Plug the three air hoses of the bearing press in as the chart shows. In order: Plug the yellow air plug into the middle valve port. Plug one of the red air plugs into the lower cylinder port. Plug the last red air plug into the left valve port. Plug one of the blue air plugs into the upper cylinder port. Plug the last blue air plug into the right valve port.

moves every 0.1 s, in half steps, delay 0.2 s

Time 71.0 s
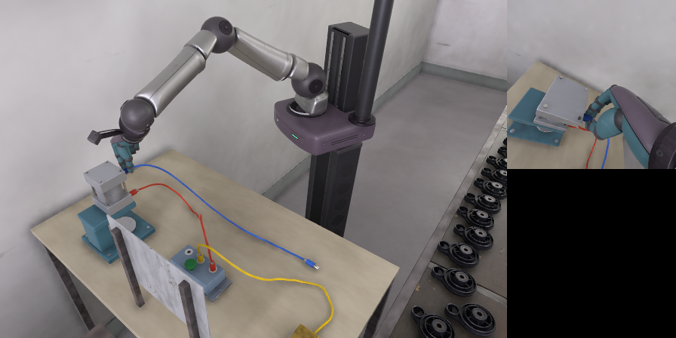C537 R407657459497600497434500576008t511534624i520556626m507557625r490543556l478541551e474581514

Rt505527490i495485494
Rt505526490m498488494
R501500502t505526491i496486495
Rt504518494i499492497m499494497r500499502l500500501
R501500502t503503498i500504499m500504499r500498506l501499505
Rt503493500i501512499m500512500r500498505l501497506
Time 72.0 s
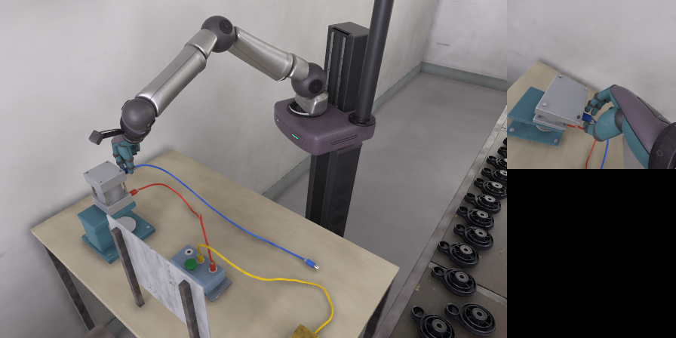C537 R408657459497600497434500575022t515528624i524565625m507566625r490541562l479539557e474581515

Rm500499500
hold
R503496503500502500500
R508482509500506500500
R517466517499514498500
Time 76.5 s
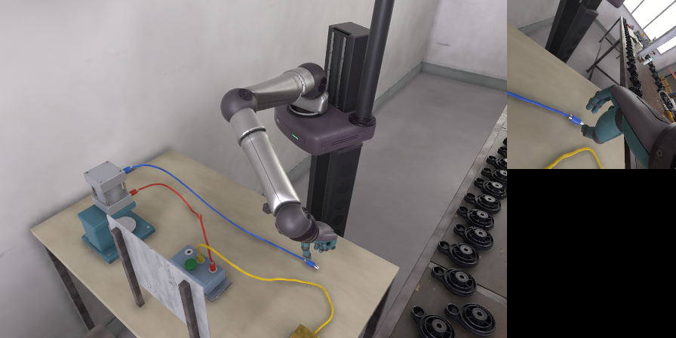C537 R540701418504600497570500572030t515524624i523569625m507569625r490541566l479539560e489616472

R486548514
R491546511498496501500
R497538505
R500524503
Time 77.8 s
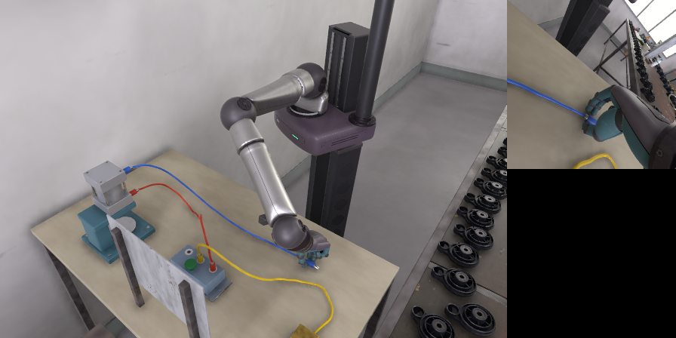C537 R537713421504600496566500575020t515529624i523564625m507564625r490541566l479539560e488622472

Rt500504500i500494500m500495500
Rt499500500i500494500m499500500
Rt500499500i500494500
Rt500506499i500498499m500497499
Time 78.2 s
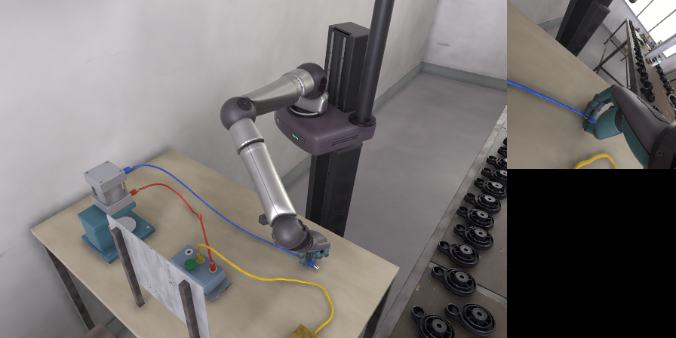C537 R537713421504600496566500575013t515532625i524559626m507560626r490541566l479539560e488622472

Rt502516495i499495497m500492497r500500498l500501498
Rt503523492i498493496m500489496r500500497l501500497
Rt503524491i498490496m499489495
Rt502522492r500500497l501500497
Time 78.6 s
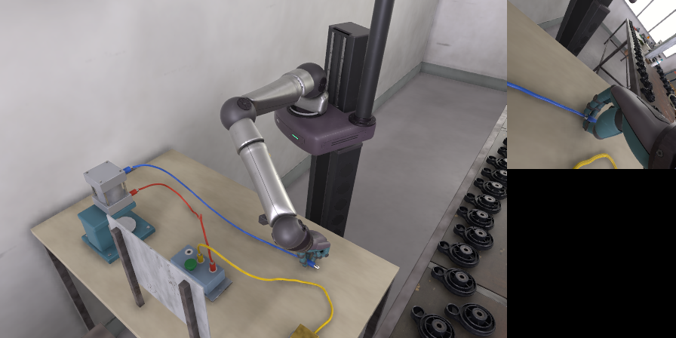C537 R537713421504600496566500575010t515533625i524557625m507559625r490541565l479539559e488622472

Rr500500497
Rl500500498
R501496502r500500497l500500498
R501480502500496506500
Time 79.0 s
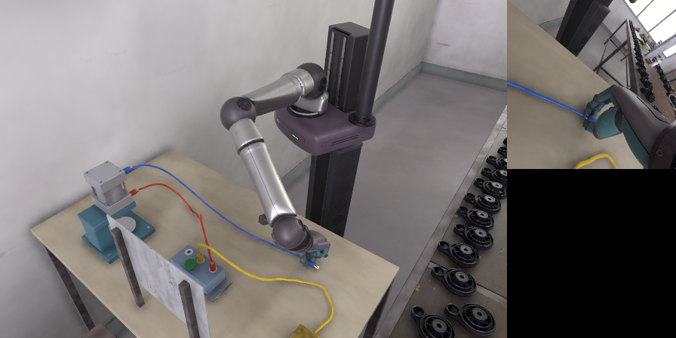C537 R537713421504600496566500575009t515534624i524557625m506559625r491540561l479539555e488622472

R501460502499490511500r499500497l500501498
R494444505500484521500
R482442507498478528500
R464452510497474534500r500501498l500501498
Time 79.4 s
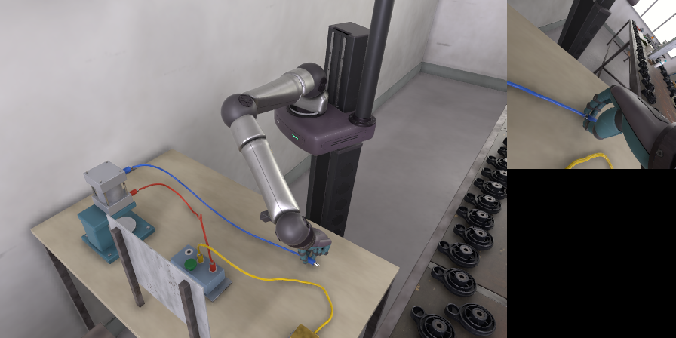C537 R537710421501600496565502576009t515534624i524557625m506559625r490540559l479540554e489619472

R449468512497472537500
R441480514498472538500
R439484515498472538500r500502499l500501499
R439486515498472538500
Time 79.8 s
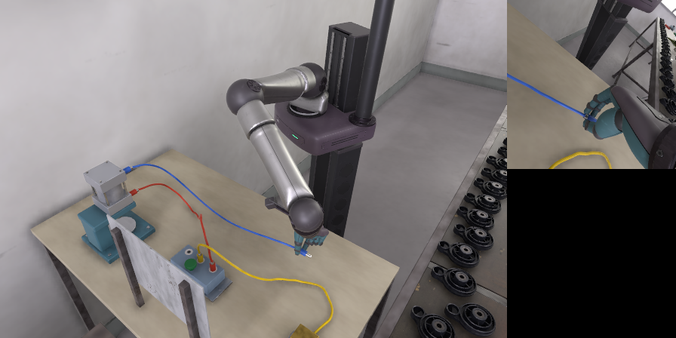C537 R529701423480598493548516586009t515534624i524557625m506559625r490541556l478541551e493609470

R438486513498472538500
R438486513498472538500
R438486513496472538500
R438486516496472538500
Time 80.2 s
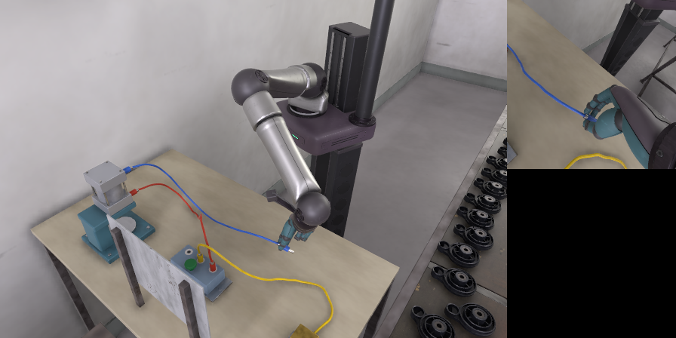C537 R517699424460590487528526592009t515534624i524557625m506559625r490543556l478542550e497601470

R438486516497472537500
R438486516498472538500
R438488516498472538500
R438486516498472538500
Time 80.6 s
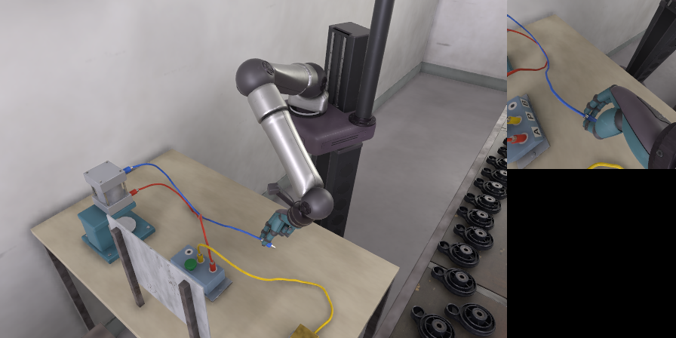C537 R505696426443579476504532595009t515534624i524557625m506559625r490543556l478542550e500595471

R436488518497474537500
R435488516496474538500
R435488516496472538500
R438488516498472538500
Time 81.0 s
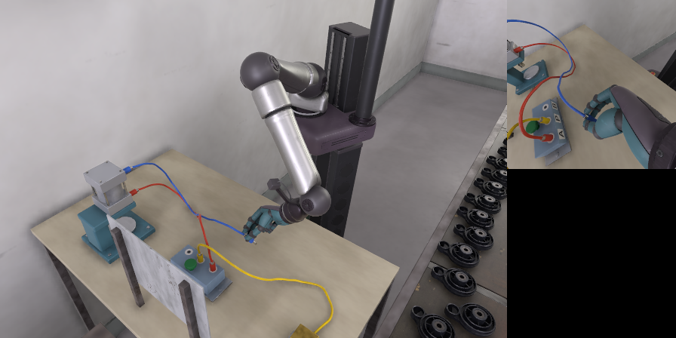C537 R495694428433566466483531593009t515534624i524557625m506559625r490543556l478542550e503591471

R436488518498472538500
R435488516498472538500
R433488517497472537500
R435488516497472537500
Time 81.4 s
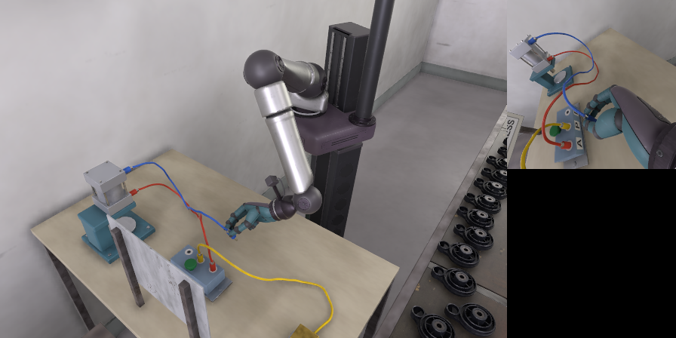C537 R482691430426548452460526588009t515534624i524557625m506559625r490543556l478542550e505590470

R433488517497472537500
R432492513498472538500
R430498504498472538500
R430510483497474537500
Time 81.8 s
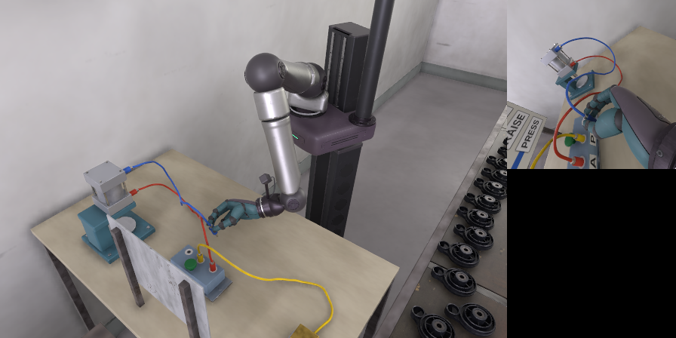C537 R469689432428528437438515577009t515534624i524557625m506559625r490543556l478542550e506591469

R435520466496476532500
R446526462498482525500
R461522467499486517500
R479514478498492510500
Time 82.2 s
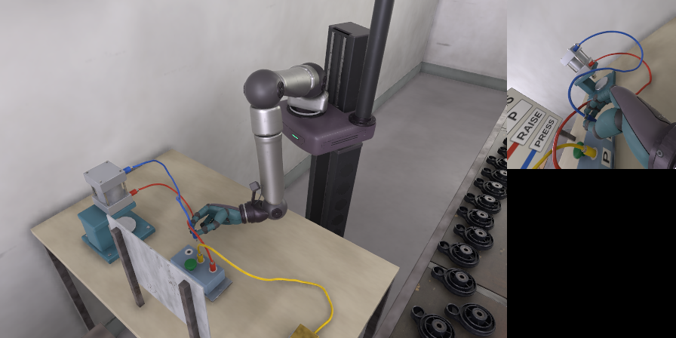C537 R458690429433513427426502567009t515534624i524557625m506559625r490543556l478542550e506600465

hold
hold
hold
hold
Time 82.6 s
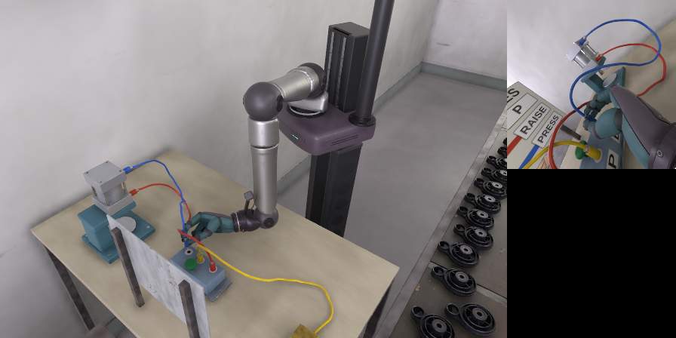C537 R453693424437507422422497563009t515534624i524557625m506559625r490543556l478542550e505608463

hold
Rt503522492m500488494
hold
hold
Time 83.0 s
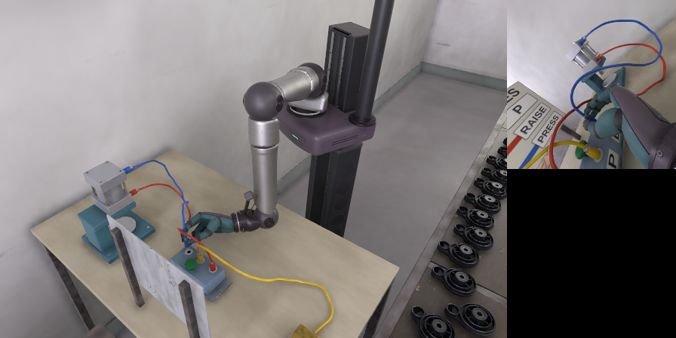C537 R453693424437507422422497563009t515534624i524557625m506559625r490543556l478542550e505608463

R500502503
R500506503499500498500
R500510503497500497500
R501510502
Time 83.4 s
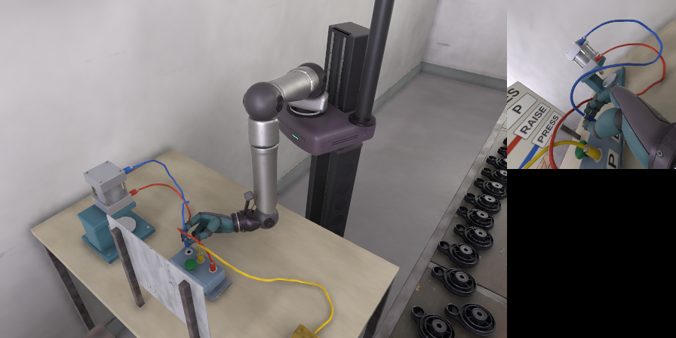C537 R453693424437507422422497563009t517533624i524557625m508558625r490543556l478542550e505608463

R501510502
R501508504
R501508504
R500508503
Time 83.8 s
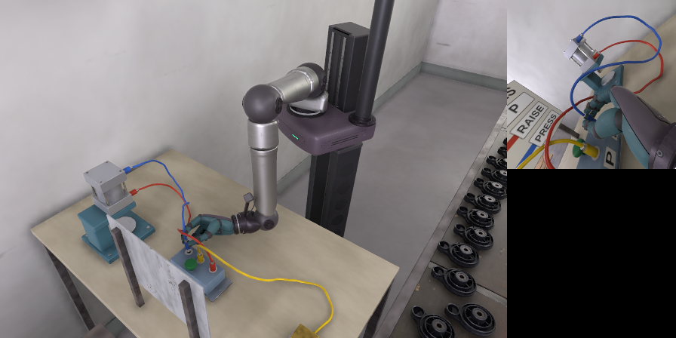C537 R453695424437507422422499563009t517533625i524557625m508558625r490543556l478542550e505609463

R501508502501500502500
R503508500
R504506502501500502500
hold
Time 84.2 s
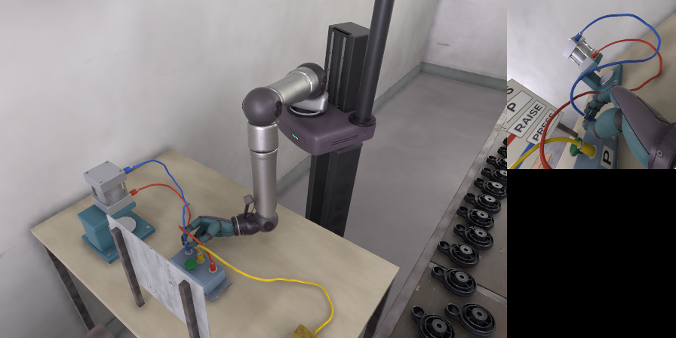C537 R453697424437507422422498563009t517533625i524557625m508558625r490543556l478542550e505611463

R501504502
hold
Rt500522492m498489495
Rt500525490i497488495m498488494
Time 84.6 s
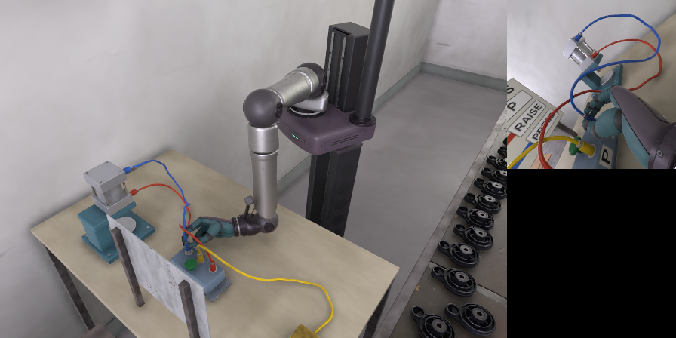C537 R453697424437507423422497563009t518534625i524557625m508558625r490543556l478542550e505612462

R503508503501500502500t500527488i497487494m498486493
R504514502504500502500t500528488i496486494
R504518502507500502500
R503516500507500502500
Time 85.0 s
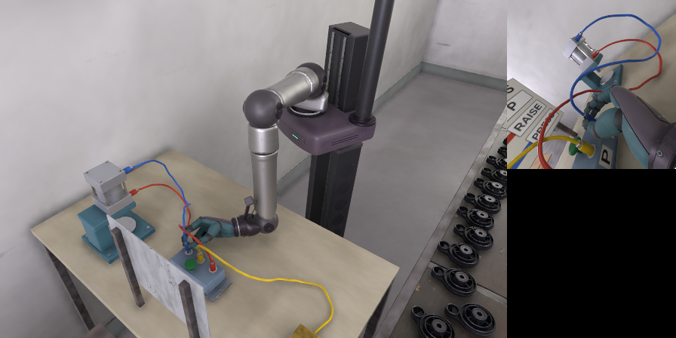C537 R453698424437506423422496563008t518534624i525557625m507558625r490543556l478542550e505612462

R504516502507500499500
R504516502507500499500
R504516502
Rt498526489i498484494
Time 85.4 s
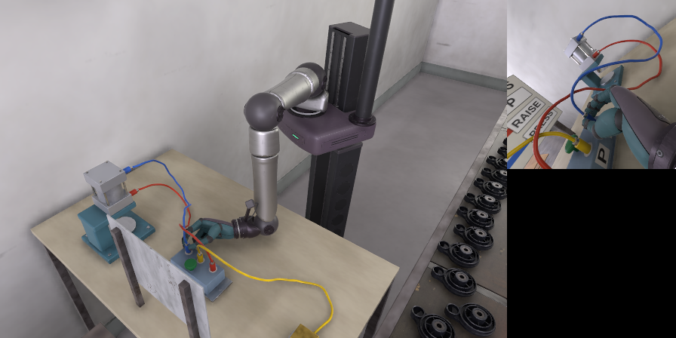C537 R453699424437508423423493563008t518535624i523558626m508559625r490543556l478542550e505614462

Rt500527488i498484494
hold
hold
R507512502507500499500t499531485i495482492m497484492
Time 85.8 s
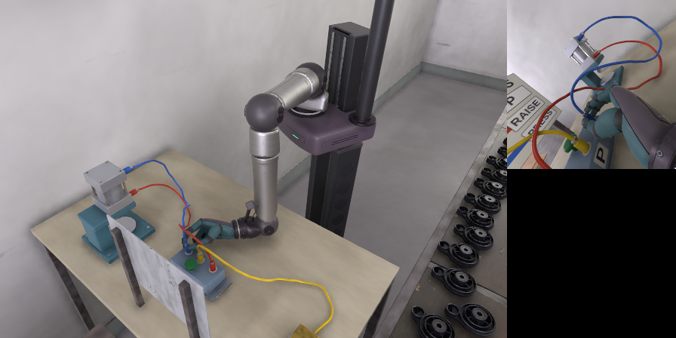C537 R453700424437509423423492563008t520535624i525559626m508559625r490543556l478542550e506615462

R507516502511500501500t501541476i494476488m497479488l500500501
R508518501511498501500t501542474i493475487m498478487
R507520502
R507522502506498498500m499477487
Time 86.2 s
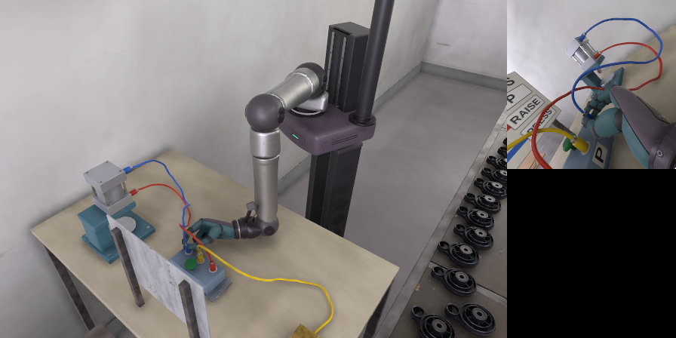C537 R453700424436510424423489563007t521537624i525560626m505559625r490543556l478542551e506615461

hold
R506518500
hold
hold
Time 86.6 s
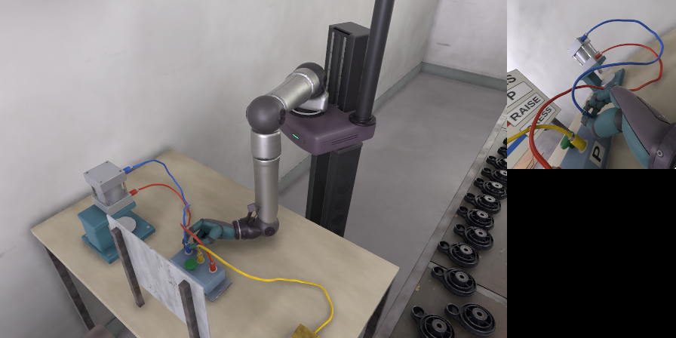C537 R453701424436511424423486562006t524538623i528561626m507559625r490543556l478542551e507616461

R506516498505500496500
R505516496506500498500
R503516495506498498500
R502508496
hold
R502510499
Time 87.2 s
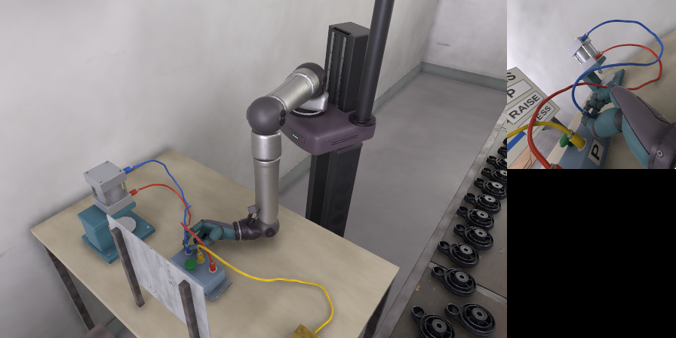C537 R453701423436513424423484562006t523538623i527561626m507559625r490543556l478542551e507617461

R504510502
R507510505
R510510505
hold
R510510502
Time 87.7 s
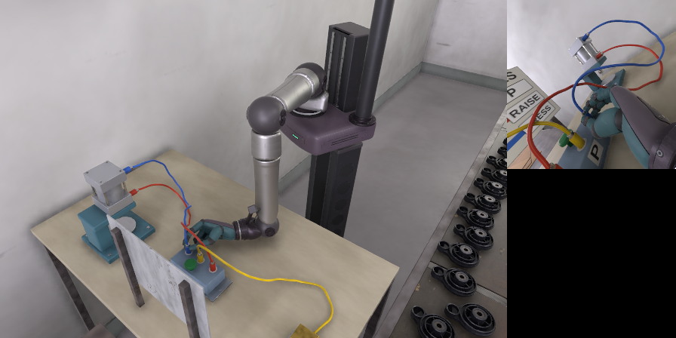C537 R453701424436513424423484562006t523538623i527561626m507559625r490543556l478542551e507617461

R508512501
R506512500
R504514502
hold
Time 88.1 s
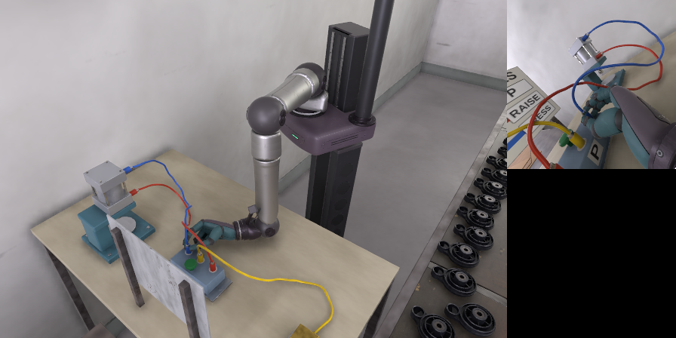C537 R454701423436513424423484562006t523539623i527561626m507559625r490543556l478542551e507617461

R504514502
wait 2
R501506502t498534481i492477490m498480489l501500499
R500498503t497530485i493479492m499483491
R500496503t497526488i494481493m498484492
R501496502t498524489i497482493m497486493
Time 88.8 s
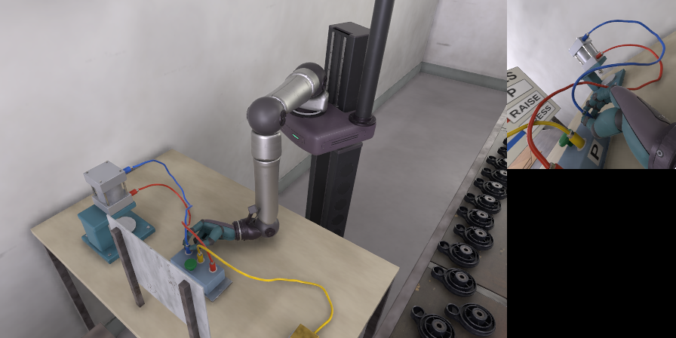C537 R454701423436513424423483562006t523538623i526561626m507559625r490543556l478542551e507617461

R501494502t497523490i496484494m497487494
Rt498522491i497485495
Rt499521491i497486495m499488495
Ri497487495m499489495
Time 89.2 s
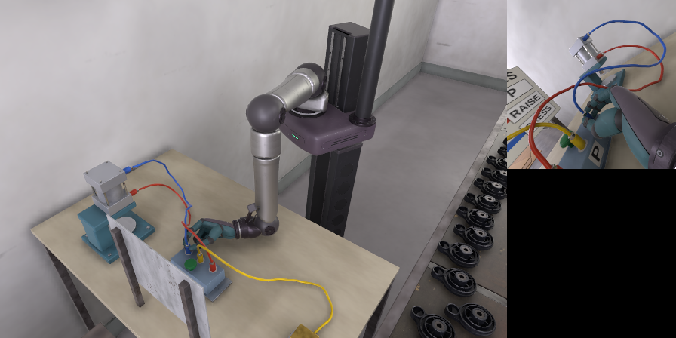C537 R453701424437514424423484561007t521537624i524560626m506559625r490543556l478542550e507615461

Rt499521491
Rt499516495i498490497m500492497
R501500502t500505498i500497499m500497499
Rt500499500i500501500m500501500
Rt500497500i500503500m500503500
Rt500495500i499505500m500505500
Rt497489500i500510499m500511499r500498504l500498503
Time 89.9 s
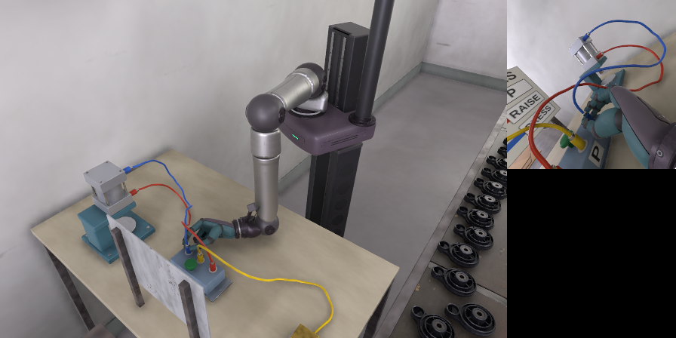C537 R453701424437514424422484561010t521535624i525561626m507560626r490543556l478542550e507615461

Rt496491500i499509499r500499504l500499503
Rt496494500i500504499m500505500r500498507l501498506
Rt497498500l500499503
Ri500498500r500500504
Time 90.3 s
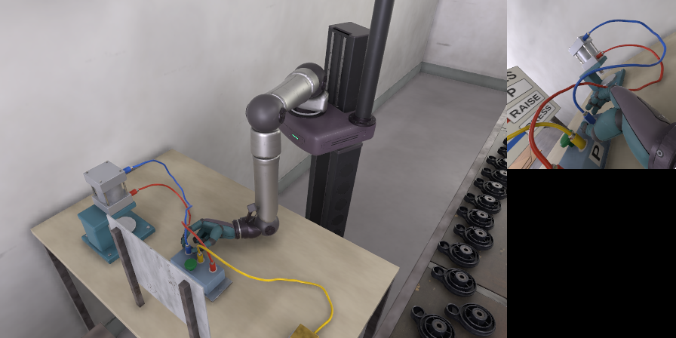C537 R453701423437514424422484561028t518526624i524570626m507569625r490541559l478540553e507615461

R502498506m500499500r500500502l500500502
R511492517502500499500r500500502
R523482530503500497500r500500502
R540466547506500495500r500500502l500500502
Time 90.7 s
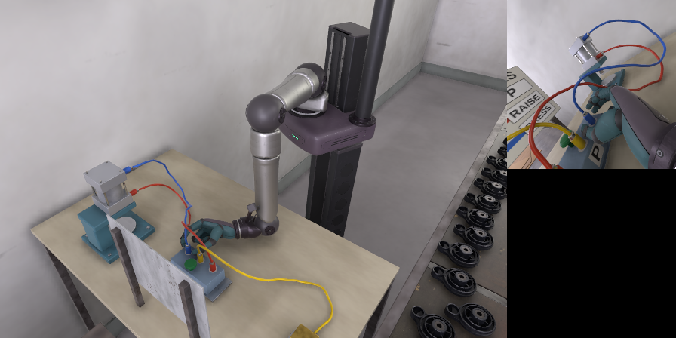C537 R453701424437514424422484561030t516524624i524570625m507570625r490541564l478539556e507615461

R549448558511500491500
R548424559518500484500e516386528
R541404552524500479500l501500501
R532398541527500477500
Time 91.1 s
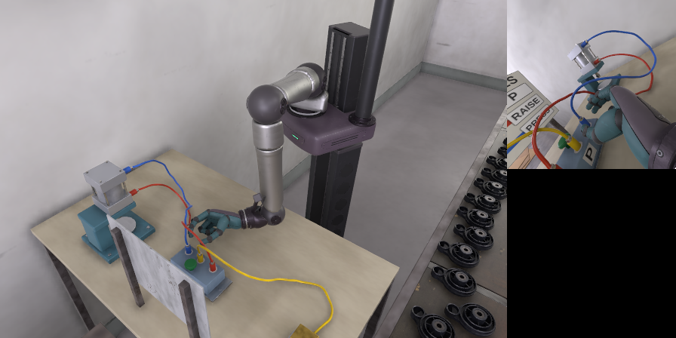C537 R459696431438519424422485560030t516524624i524569625m506569625r490541566l478539559e508607462

R526406533526500478500
R519426526523500483500
R513446518517500489500
R508468512
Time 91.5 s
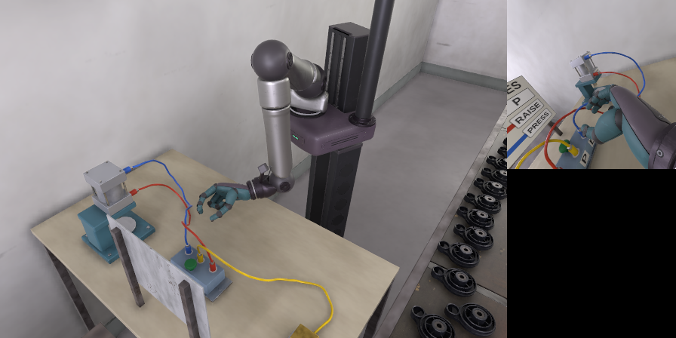C537 R466680438441539429420486558030t516524624i524569625m506569625r490541566l479539560e511581473

R504486505503500497500
R503496503
hold
hold
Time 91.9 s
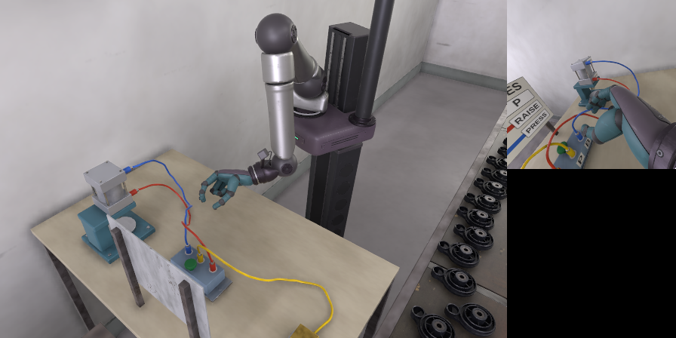C537 R468673441444547432419486557030t516524624i524569625m507569625r490541566l479539560e513571480

hold
hold
hold
hold
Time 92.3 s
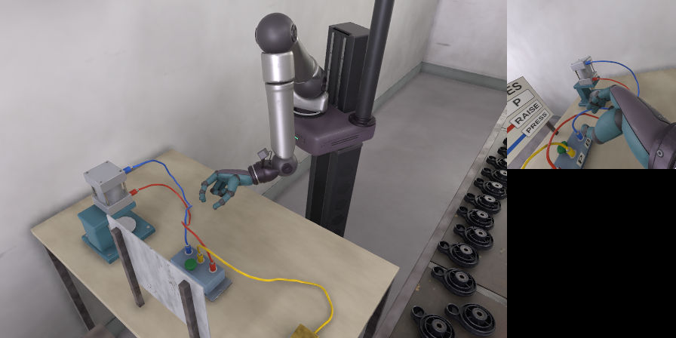C537 R468673441444547432419486557030t516524624i524569625m506569625r490541566l479539560e513571480

hold
hold
hold
hold
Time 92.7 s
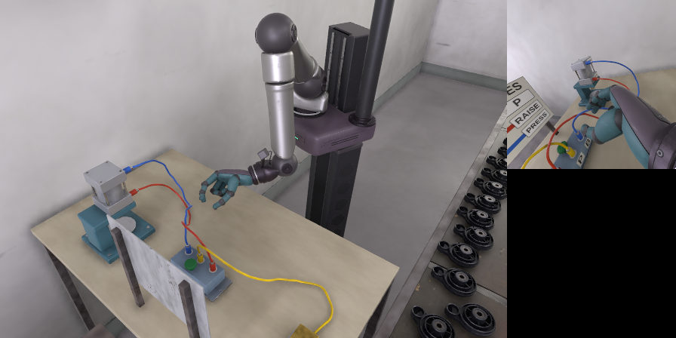C537 R468673441444547432419486557030t516524624i524569625m507569625r490541566l479539560e513571480

done
